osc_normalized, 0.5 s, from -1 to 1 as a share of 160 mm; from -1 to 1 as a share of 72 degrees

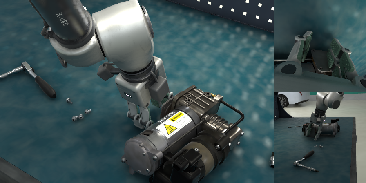R 645 510 29, 29 23 -93, 71 61 37, 48. Camera 475 -115 576, 17 78 -61, 98 -19 3

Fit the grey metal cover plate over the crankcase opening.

[0.030, -0.001, -0.010, -0.027, 0.031, 0.007, 0.14]
